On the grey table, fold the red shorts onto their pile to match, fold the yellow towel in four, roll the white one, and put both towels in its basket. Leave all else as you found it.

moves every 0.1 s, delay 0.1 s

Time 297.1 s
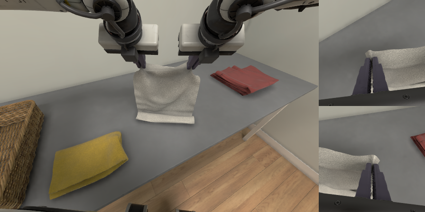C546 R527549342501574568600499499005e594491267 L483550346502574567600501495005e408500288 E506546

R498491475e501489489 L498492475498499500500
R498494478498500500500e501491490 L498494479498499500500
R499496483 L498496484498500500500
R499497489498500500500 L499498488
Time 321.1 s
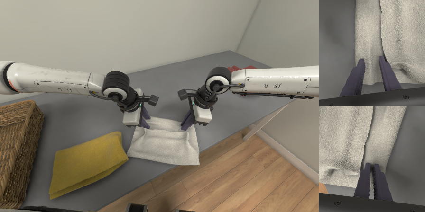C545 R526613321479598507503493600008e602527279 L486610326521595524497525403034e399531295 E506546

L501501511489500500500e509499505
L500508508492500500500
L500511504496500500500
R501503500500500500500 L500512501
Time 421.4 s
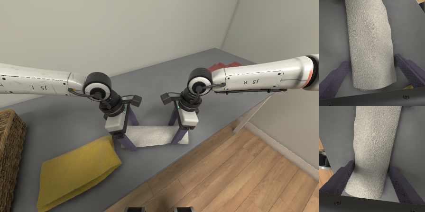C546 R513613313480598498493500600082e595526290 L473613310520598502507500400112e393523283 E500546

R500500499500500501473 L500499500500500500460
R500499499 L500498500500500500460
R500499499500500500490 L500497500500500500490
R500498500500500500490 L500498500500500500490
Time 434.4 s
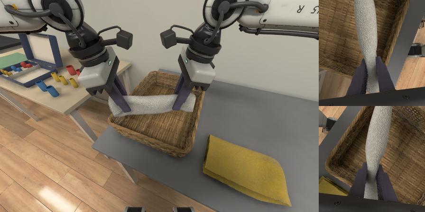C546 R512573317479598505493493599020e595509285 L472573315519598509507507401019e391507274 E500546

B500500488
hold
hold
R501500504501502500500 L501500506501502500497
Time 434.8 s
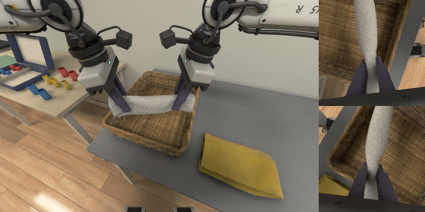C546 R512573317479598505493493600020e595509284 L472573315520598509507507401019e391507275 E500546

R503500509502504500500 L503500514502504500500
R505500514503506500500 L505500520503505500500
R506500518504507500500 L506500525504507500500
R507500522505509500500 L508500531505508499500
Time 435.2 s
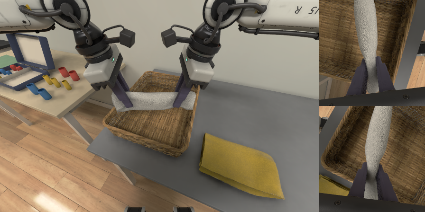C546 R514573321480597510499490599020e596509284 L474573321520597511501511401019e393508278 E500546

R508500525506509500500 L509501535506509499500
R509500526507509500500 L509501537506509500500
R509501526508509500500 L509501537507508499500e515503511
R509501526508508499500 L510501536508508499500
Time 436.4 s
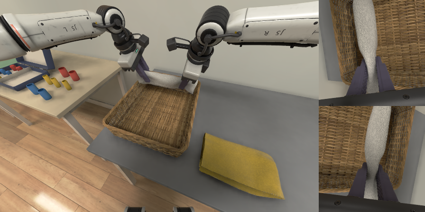C546 R525579356494589545531459586020e593509286 L487579369533589531470541414019e413520293 E500546

R509520524508502497500 L510520528509502497500
R508526521507501498500 L508526522508501497500
R507530517507500498500 L506530517507500498500
R505529514506500498500 L505530514505500498500
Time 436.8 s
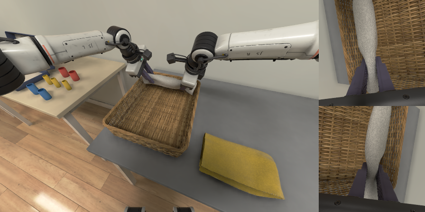C546 R529591366499583555531448579020e591516289 L492591381538583540469552421019e418530296 E500546

R505527512505500498500e495512506 L505527513504500498500
R504524511e495510505 L504524511504499499500
R504520509502500500500 L504520509
R503514507502500500500 L503514507502500499500
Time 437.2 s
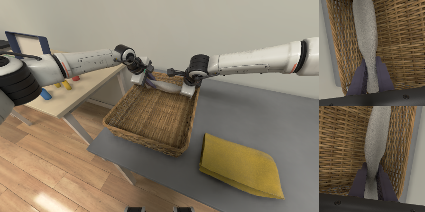C546 R531601371501581558530444577020e589520291 L494601385539581544470556423019e420535297 E500546

R503510505 L502509506
R501505503 L500505503
hold
R500500500501500499500
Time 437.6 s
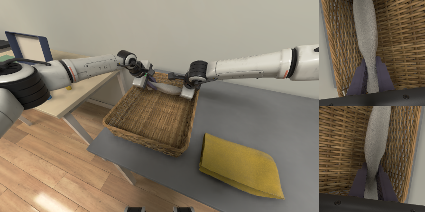C546 R532605373500580559530443577020e588523292 L494605387540580544471557423019e422539298 E500546

hold
L500499501501500500500
hold
R500499500 L500500500
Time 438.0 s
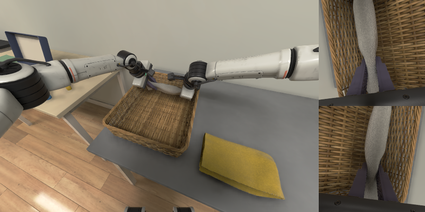C546 R531605373501580560529443577020e588523292 L494605387540580545471557424019e422539298 E500546

hold
R500500500501500500500 L500501500
R501502500 L500502501
R501504501 L500504501501500500500
R501505501502500500500 L501505501
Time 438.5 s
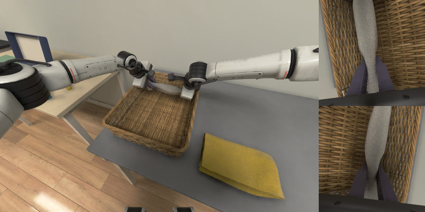C546 R532605373501580560529443576020e588523292 L494605387540580545471558424019e422539298 E500546

R500504501 L500504501501500500500
R500503500 L500503501
R500502501501500499500 L500503501501500500500
R500502501 L500503501
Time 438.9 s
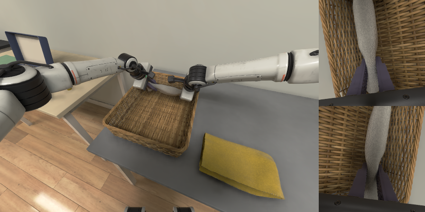C546 R532607373501579561529442576020e588524293 L494607388540580546471558424019e422540298 E500546

hold
R501501500 L500501500501500500500
hold
R500500500
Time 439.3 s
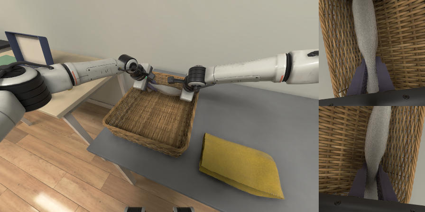C546 R532608373501579561529441576020e588525293 L494608388540579547471559425019e422541298 E500546

R500499500500500500510 L500500501500500500508
R500498500500500500506 L500499500
R500497500500500500522 L500498499499500500524
R499497498 L499496499
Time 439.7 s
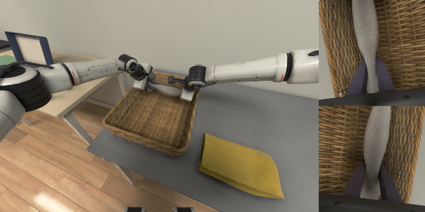C546 R532607373501579561529442576031e588524293 L494607387539580546471558424030e422540298 E500546

R499496498499500500531 L499495498499500500531
R499495497499500501500 L499494497
R498494496498500501519 L499494496498500500516
R498495495497500501500 L498495495496500501500
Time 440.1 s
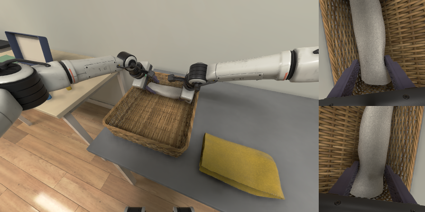C546 R531605372500580560529443577072e589524292 L494605387539580545471557423072e422539298 E500546

R498495495496500501513 L498496495496500501514
R498497494495500502500 L499497494496501502500
R497498494495500502508 L498498493495501502508
R497499494495500502500 L497499493495500502500
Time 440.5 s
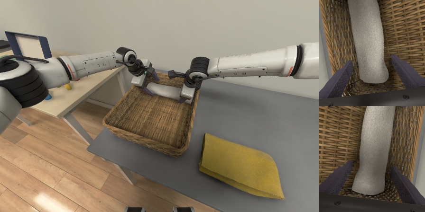C546 R530603370498584554531449580098e589522292 L493603384538584539469551420099e422538298 E500546

R497500493496500502504 L497500494496499502503
R499500494497500501500 L498500495496500501500
R499500495497500501500 L498500495497500501500
R498500497 L499501496498500501500
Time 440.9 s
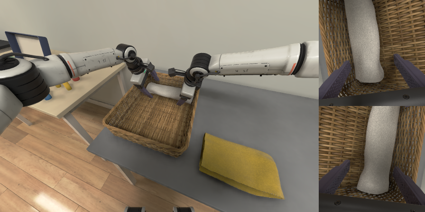C546 R529603367496587549532454583102e590522291 L492603381536587534468546417102e423537298 E500546

R499500498498500501500 L499500497498500501500
hold
R500501500 L500500500
hold
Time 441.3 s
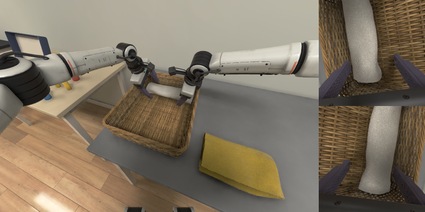C546 R529603366495588547532457584102e590522291 L492603380535588532468543416102e424536298 E500546

hold
R499492497 L499493498e499491500
R498484495498500500500e500489497 L498484496498500501500e499487499
R497475492497500501500 L496475492497500501500
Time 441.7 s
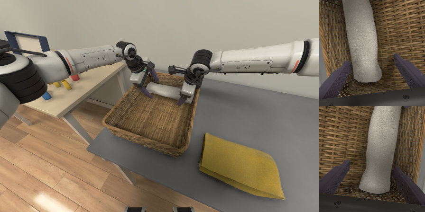C546 R528600365495589546532458585102e590520291 L491600379534589531468542415102e423533298 E500546

R495471488496500501493 L495471488496500502493
R495468481494499501500 L494468479494499502500
R495468475492497502485 L494467471493497502485
R495471472492495502500 L493471465492495503500
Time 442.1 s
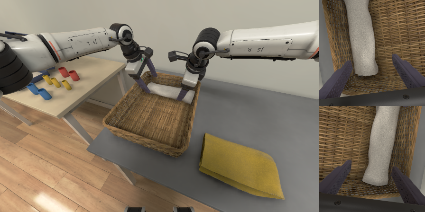C546 R526586357492592538531466589087e592514288 L489586371531592525469535412087e419525296 E500546

R494476471492493502494 L493476461492493503494
R494481470493492502500 L493481457492492502500
R495486468493491502495 L493486455492491502496
R497493467493490502500 L495493454493490502500e483482487
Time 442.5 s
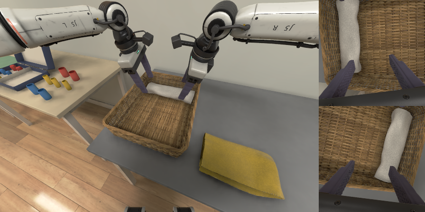C546 R524577343485595527521476595076e597511284 L486577352525595518479524405077e411516291 E500546

R498498467493490501496e510498493 L497499453493490501496
R500500467494490501500 L500501452493490501500
R501501467494490500497 L502501452494490501497
R504501468494490500500 L505501453494490500500
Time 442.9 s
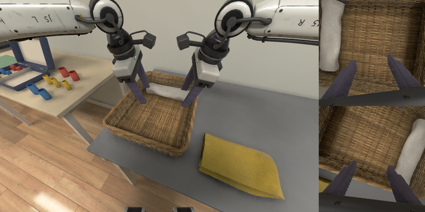C546 R524577330481597517508484598069e601511281 L485577334522597514492516402070e406511287 E500546

R506501469495489500500 L507501454494489500497
R507502469495489500500 L509502454495489500500
R508502469495489500497 L511501454495489500500e502487494
R509501472496489500500 L511501457496489499500e505487495
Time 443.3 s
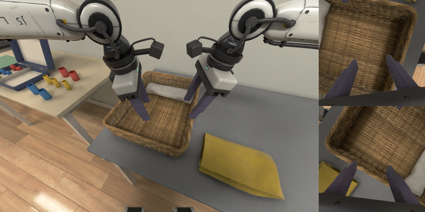C546 R526577316479597507492491599066e607513278 L488577313520597511509509401067e403507284 E500546

R509501475497490500500 L512502462497490499500e506489497
R508501479498492499500 L511502467497492500500e508489498
R508502482498493499500 L509501473497493500500e508490498
R506501487498494499500 L507501479498495499500
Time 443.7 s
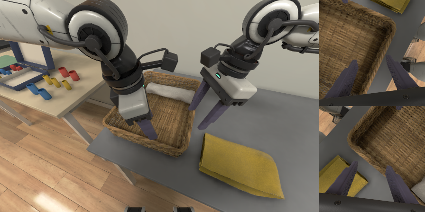C546 R530578306479598500477495597066e612514274 L493578297519598510523505403067e406501282 E500546

R504501491499496500500 L505501486499497499500
R502501495 L502501493
hold
hold
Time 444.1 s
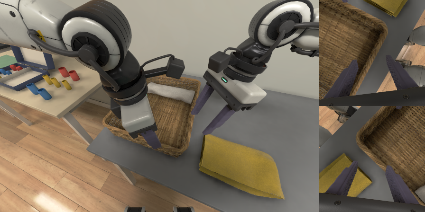C546 R532578302479598498473496596066e614515272 L495578292519598509527504404067e408499281 E500546

L500500500
L500500500500499500500 B500500499
B500500493
B500500482
